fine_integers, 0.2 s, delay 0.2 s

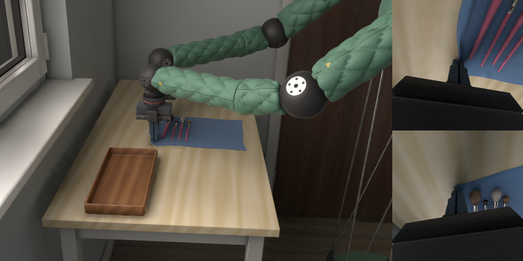R 802 -361 13, 0 0 -100, -98 20 0, 2. L 835 -180 13, 0 0 -100, -98 20 0, 2. Base. Camera 906 1175 677, -14 -90 -42, -99 14 3
80240,-36074,1337,-19873,24295,29,194,83535,-17987,1321,19874,-24301,-28,207,0,0,0

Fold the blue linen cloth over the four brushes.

77144,-35480,4780,-19866,24291,25,0,80632,-17386,4850,19876,-24307,-21,48,8,-1,0
